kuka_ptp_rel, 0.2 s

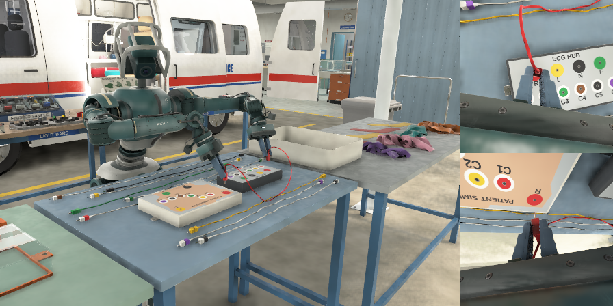R joints 90 32 -85 93 70 -70 38, 586 -78 109, 48 22 -85, -43 90 -2, 12. L joints 95 63 -90 110 77 -66 29, 530 253 111, 50 -17 -85, -37 -93 -3, 12. Torso joints 342. Base. Camera 1469 -1053 523, -64 73 -25, 75 66 2

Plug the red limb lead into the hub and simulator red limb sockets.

R: PTP_REL {A1 -0.66, A2 0.14, A3 -0.02, A4 0.08, A5 -0.52, A6 0.75, A7 0.57}
R: GRIP(6.7)
L: PTP_REL {A1 -0.69, A2 0.10, A3 -0.10, A4 -0.16, A5 -0.19, A6 0.85, A7 0.67}
L: GRIP(6.2)
